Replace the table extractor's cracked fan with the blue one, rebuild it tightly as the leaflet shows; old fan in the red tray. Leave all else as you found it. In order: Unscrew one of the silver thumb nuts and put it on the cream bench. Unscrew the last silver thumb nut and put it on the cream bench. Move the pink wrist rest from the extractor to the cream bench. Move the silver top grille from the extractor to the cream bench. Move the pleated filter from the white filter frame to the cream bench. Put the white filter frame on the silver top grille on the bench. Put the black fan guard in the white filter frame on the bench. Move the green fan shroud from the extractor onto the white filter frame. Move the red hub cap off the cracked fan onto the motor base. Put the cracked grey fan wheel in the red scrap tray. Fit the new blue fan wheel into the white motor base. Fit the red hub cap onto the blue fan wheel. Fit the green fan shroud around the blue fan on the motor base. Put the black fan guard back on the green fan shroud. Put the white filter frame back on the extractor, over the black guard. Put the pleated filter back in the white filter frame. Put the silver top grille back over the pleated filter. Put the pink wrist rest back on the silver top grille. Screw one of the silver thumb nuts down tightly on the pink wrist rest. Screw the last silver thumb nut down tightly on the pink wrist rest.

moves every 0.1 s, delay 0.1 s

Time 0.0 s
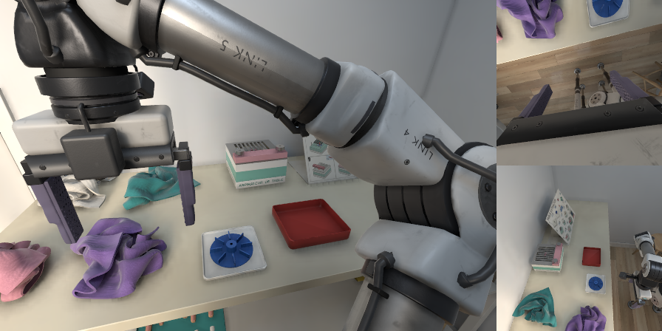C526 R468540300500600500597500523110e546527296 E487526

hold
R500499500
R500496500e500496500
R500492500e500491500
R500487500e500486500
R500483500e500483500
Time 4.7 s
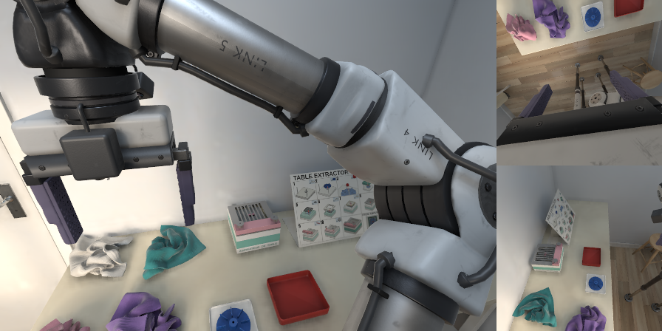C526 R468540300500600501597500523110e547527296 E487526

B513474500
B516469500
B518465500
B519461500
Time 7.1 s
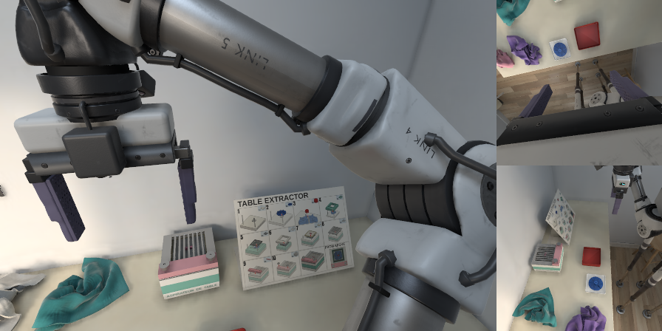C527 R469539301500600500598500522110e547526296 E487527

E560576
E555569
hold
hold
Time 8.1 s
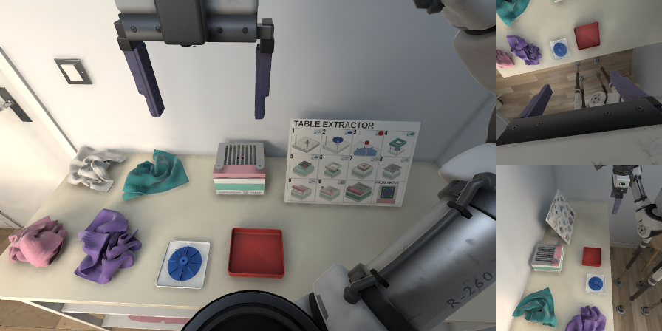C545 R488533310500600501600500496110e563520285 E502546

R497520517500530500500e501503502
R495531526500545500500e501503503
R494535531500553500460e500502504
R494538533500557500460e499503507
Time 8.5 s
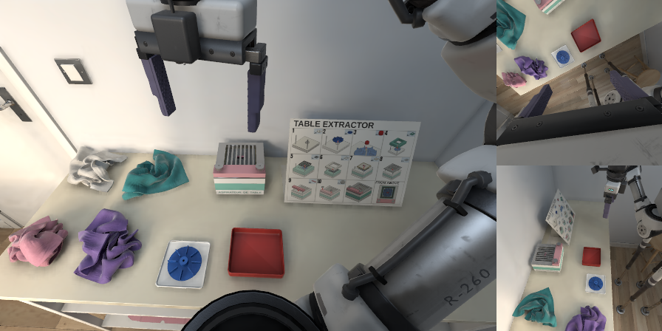C545 R487540316500600500592500461110e563521286 E502546

R494539533500557500460e498504510
R494539533500557500460e498512519
R493539533501558500460e499525531
R493539534501558500466e498533537
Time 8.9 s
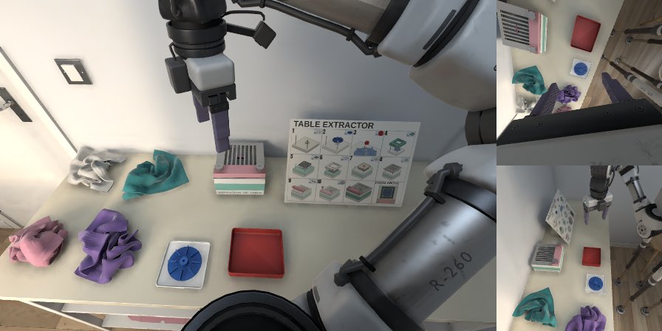C545 R485556330500600499535499406074e562523291 E502546

R493539534501558500500e497532534
R493539534500558500500e494521525
R492539533501558500500e493516520
R493539533501558500500e492520522
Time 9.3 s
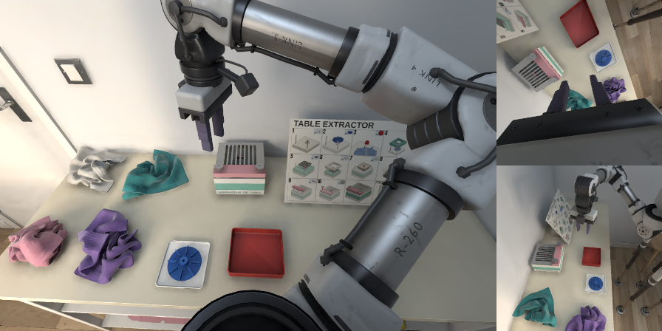C545 R482574345500600499446499416040e560536305 E502546

R493539533500558500500e491517520
R493539534500558500500e490516519
R493538534501558499500e488516519
R493539533501558499500e487513518
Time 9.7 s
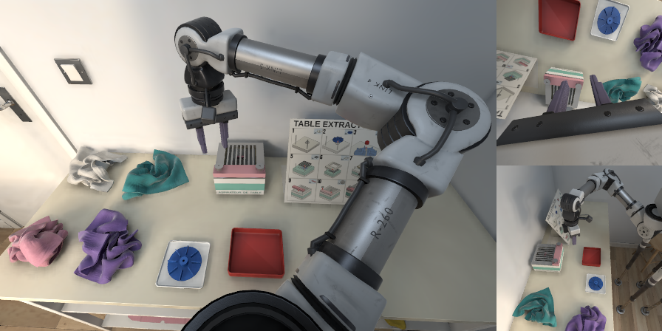C545 R480588357500600499404500472040e557541312 E502546

R493539533500558500500
R493539533500558500500
R493539533500558499500
R493541533501554499500
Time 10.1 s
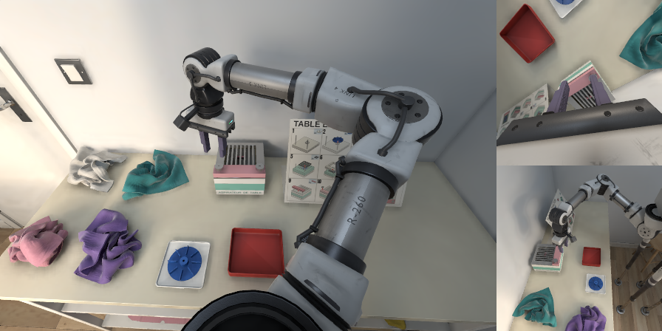C545 R477604371500600499414500551040e551545319 E502546

R494541531501547499500
R495536524501529500500
R497527517
R498515508
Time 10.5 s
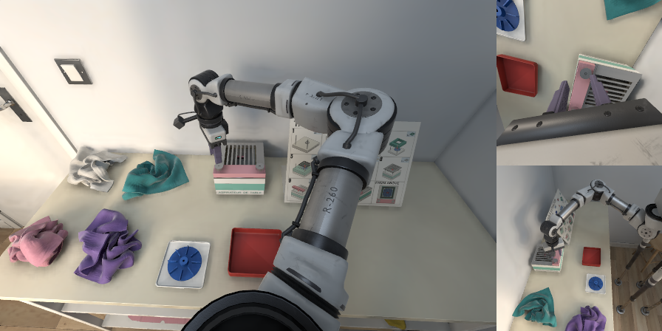C545 R475620383501600500460501592040e543550325 E502546

R499505503
R500501500500500500500
R500500500
hold
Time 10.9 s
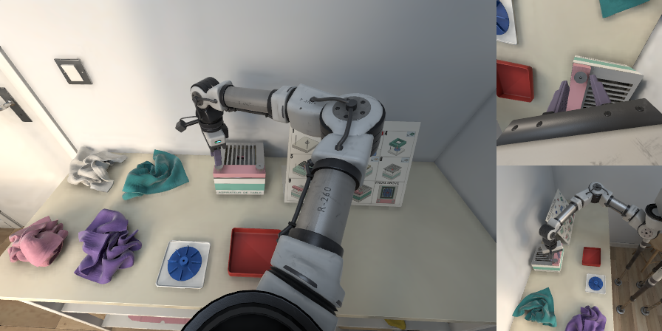C545 R475624385500600500462500592040e542552327 E502546

R500502501
R502513502501501500500
R504525503
R504528502
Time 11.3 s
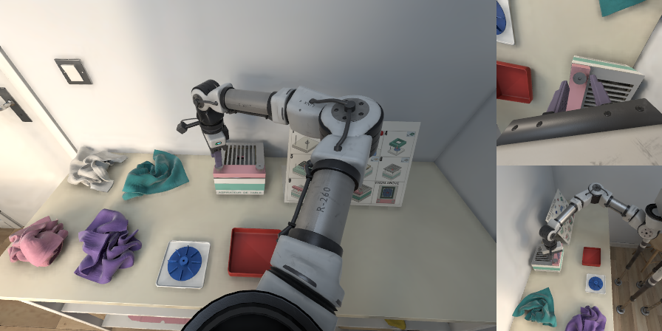C545 R475627386500600500463500593040e542553327 E502546

R502522502
R500513500
hold
hold
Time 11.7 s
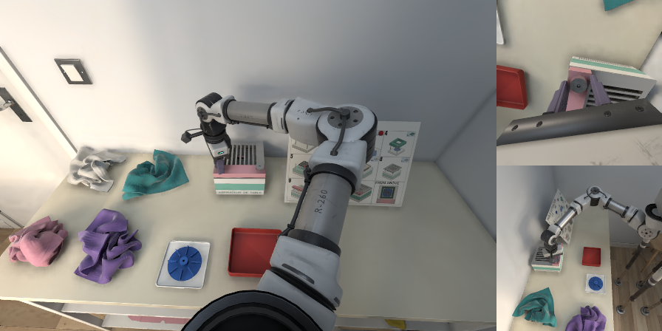C545 R476635386500600500463500593040e542557328 E502546

R500500500500500500477
hold
hold
hold
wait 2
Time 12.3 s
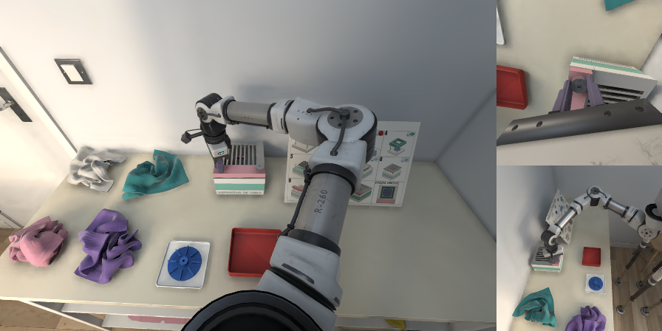C545 R476635386500600500463500593027e542557328 E502546

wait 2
R500499501500497500500
R500499501500492500500
R500499501500487500500
R500499501500483500500
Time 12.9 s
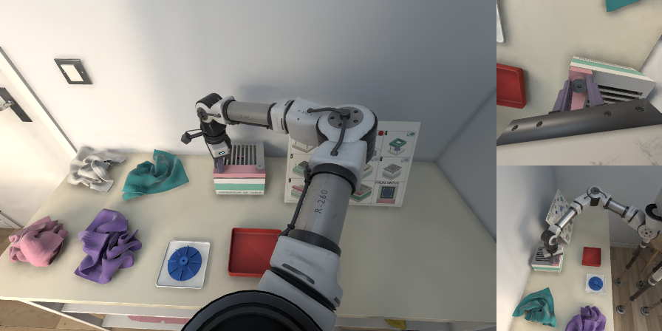C545 R476635386500600500459500591027e542558328 E502546

R500499501500479501500
R500499501500473501500
R500499501500466501500
R500499501501459501500
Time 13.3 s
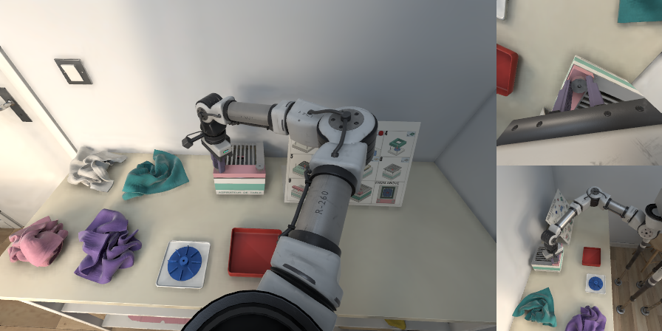C545 R476635386500600500434500575027e543559328 E502546

R500499501501451501500
R499499502501444501500
R499499502500440501500
R499499502500439501500
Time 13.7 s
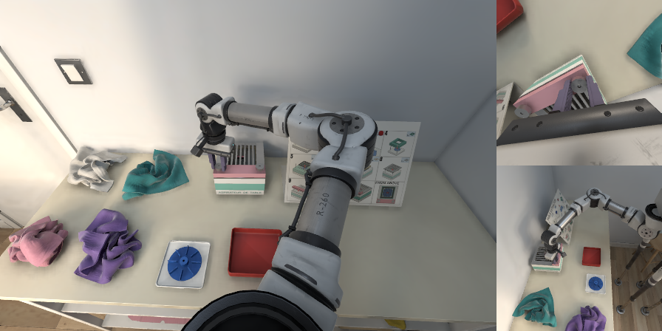C545 R476635386501600500402501519027e543561328 E502546

R499499502500439501500
R499499502501439502500
R499499502500438502500
R499499502500438502500
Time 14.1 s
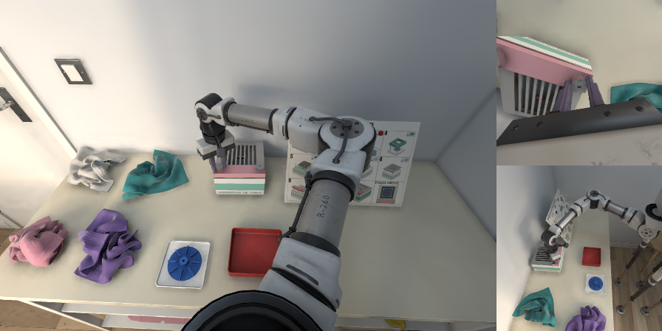C545 R476635386501600500421501438027e544564329 E502546

R499499502500439501500
R498499501500439501500
R498499501500439501500
R498499501500439501500
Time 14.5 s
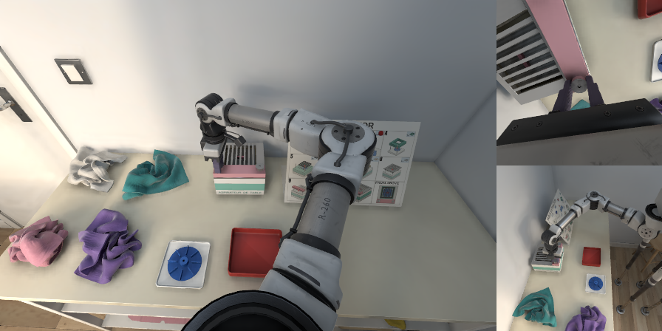C545 R476635386501600501495501400027e544566328 E502546

R499499501500439501500
R499499501500439501500
R499499501499438501500
R498499501499438501500
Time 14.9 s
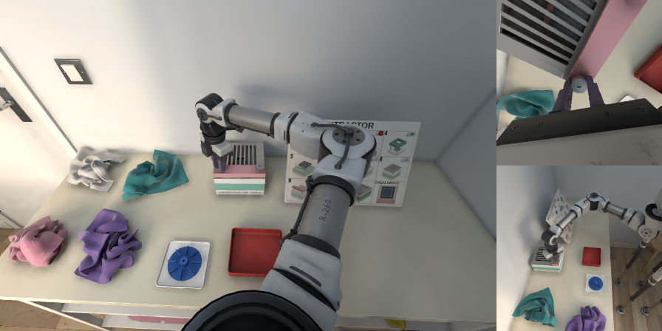C545 R476635386501600501572500431027e545568328 E502546

R498499501500439501500
R499499501500439501500
R499499501500439501500
R499499501500442501511
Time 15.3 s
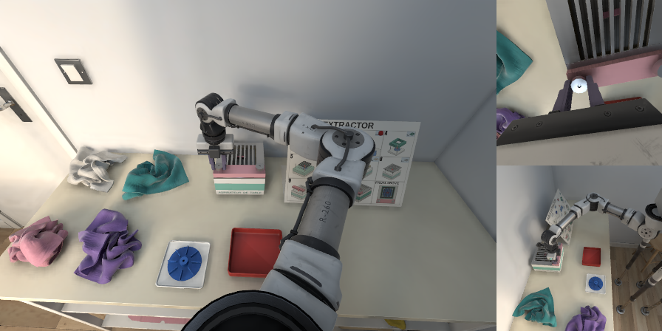C545 R476635386501600501598499521027e545569328 E502546

R499499501500461501500
R499499501500483501500
R499499500500496501500
hold
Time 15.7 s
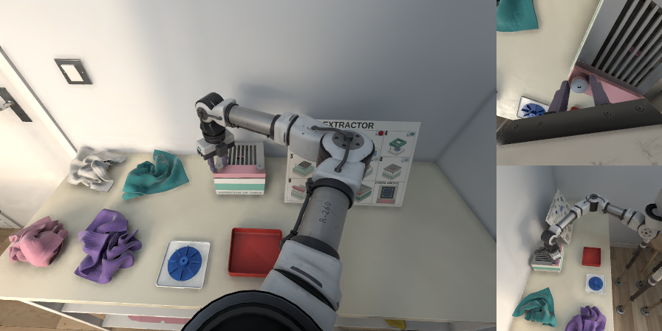C545 R476635386500600501579499561038e545570328 E502546

R500500500
hold
hold
hold
R500500500500517500500
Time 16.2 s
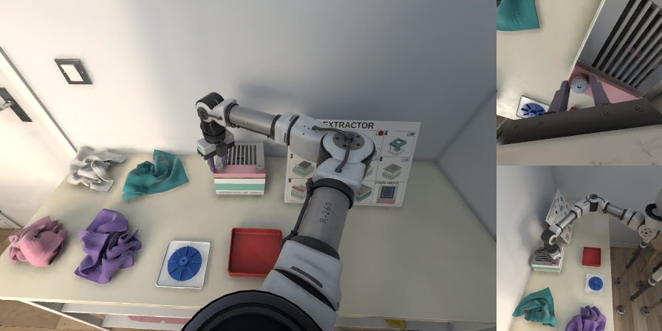C545 R476635386500600501578500562038e545570328 E502546

R500500500500535500500
R500500500499550499500e498501501
R500500500499558500500
R500500500500562500500
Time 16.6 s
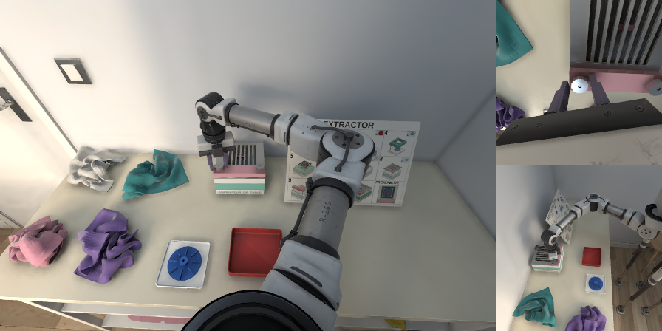C545 R476634386500600500599500515038e545569329 E502546

R500499500500563500500
R500500499500563500500
R500500500499563500500
R500500500499563500500
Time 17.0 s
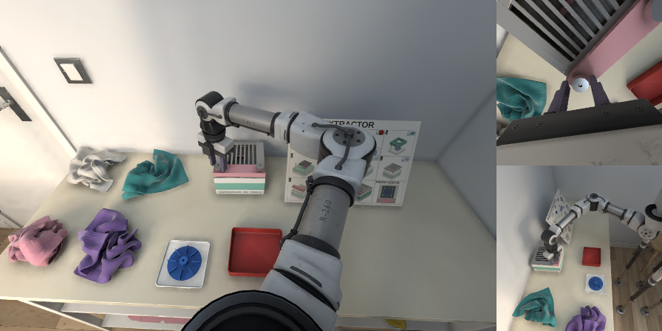C545 R476634386500600501574501433038e545568328 E502546

R500500500500563500500
R500500500500563499500
R500500500500563499500
R500500500500563500500
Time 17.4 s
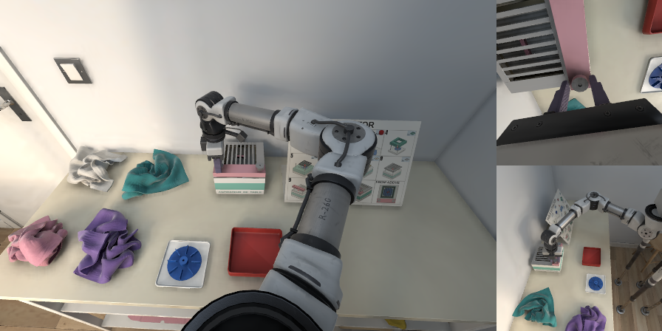C545 R476634386500600501495501400038e544566328 E502546

R500500499500563500500e500497500
R500500500500564500500
R500500500500564500500
R500500500500563500500
